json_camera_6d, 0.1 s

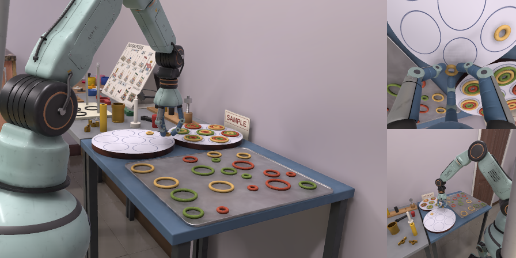R -89 8 1309, -5 96 26, 51 -20 84, 24, tips 0 -20 146, 17 10 146, -18 10 147. Base. Camera 419, 5 -96 -26
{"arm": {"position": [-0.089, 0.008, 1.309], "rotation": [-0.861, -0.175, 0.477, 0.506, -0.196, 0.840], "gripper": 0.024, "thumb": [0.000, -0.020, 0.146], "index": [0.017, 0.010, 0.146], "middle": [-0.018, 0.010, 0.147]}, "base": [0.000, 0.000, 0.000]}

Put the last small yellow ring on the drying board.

{"arm": {"position": [-0.107, 0.010, 1.327], "rotation": [-0.861, -0.182, 0.476, 0.506, -0.198, 0.840], "gripper": 0.010, "thumb": [0.000, -0.018, 0.146], "index": [0.014, 0.009, 0.145], "middle": [-0.015, 0.007, 0.145]}, "base": [0.000, 0.000, 0.000]}
